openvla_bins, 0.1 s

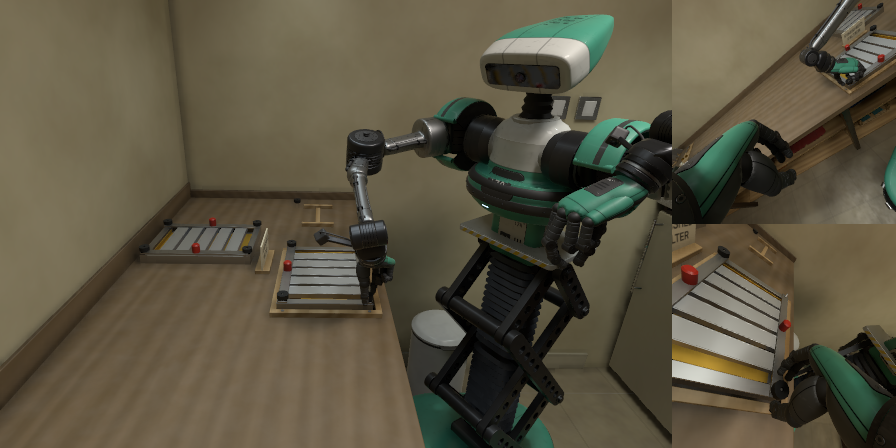R 73 162 1000, -2 93 38, 27 -36 89, 37, tips 14 21 124, 24 74 126, 6 73 125, -10 40 66, -21 39 59. L 357 52 658, -1 92 39, 100 0 5, 16, tips 15 -31 125, 23 -61 126, 7 -62 126, -10 -40 66, -21 -39 59. Base. Camera 573, 3 -93 -38

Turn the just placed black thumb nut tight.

127 128 127 128 128 128 79 128 130 128 128 126 128 128 126 128 128 128 128 128 128 128 128 128 128 128 128 128 42 128 128 128 128 128 128 128 128 128 128 128 128 128 128 128 128 128 128
